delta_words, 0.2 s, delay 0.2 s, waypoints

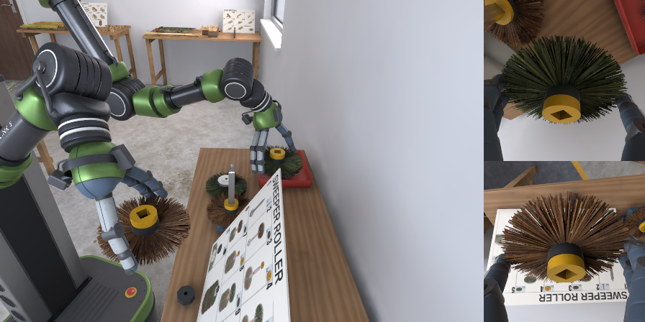R -144 328 322, 37 93 0, -2 0 100, 126, tips 0 -76 145, 12 76 146, -12 75 146. L 106 404 650, 27 93 -26, 71 0 71, 126, tips 0 74 145, 12 -75 145, -12 -76 145. Base. Camera 601, 2 54 84, 100 -3 0

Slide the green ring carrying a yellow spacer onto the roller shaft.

R right 0 close 7t500519506i500487504m500483505 L left 48 up 37 near 17 cw 1 close 8t500482505i500520506m500514505 B500500500
